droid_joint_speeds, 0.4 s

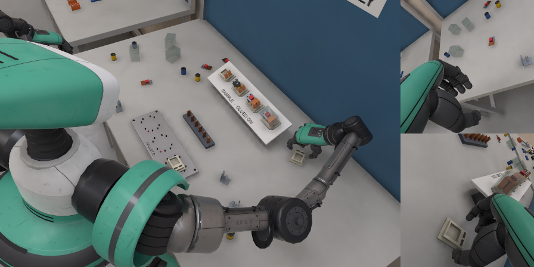R joints 59 48 -29 53 90 -94 -100, 563 -405 39, 19 1 -98, 0 100 1, 35, tips 15 12 124, 15 82 126, 6 44 74, -10 40 66, -22 39 59. L joints 73 116 -60 126 105 -53 -4, 377 412 185, 1 0 -100, -97 26 -1, 39, tips 15 -20 124, 21 -74 125, 4 -74 125, -12 -75 122, -28 -77 109. Torso joints 256. Base. Camera -123 -401 846, 56 30 -77, 50 -87 2

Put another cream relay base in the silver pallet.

[-0.01, -0.01, 0.00, 0.00, 0.00, 0.01, -0.01, 0.63, 0.000, 0.000, 0.000, 0.000, 0.000, 0.000, 0.000, 0.000, 0.000, 0.000, 0.000, 0.000, 0.000, 0.000, 0.000, 0.00, 0.00, 0.00, 0.00, 0.00, 0.00, 0.00, 0.59, 0.000, 0.000, 0.000, 0.000, 0.000, 0.000, 0.000, 0.000, 0.000, 0.000, 0.000, 0.000, 0.000, 0.000, 0.000, 0.000, 0.000, 0.000, 0.000]
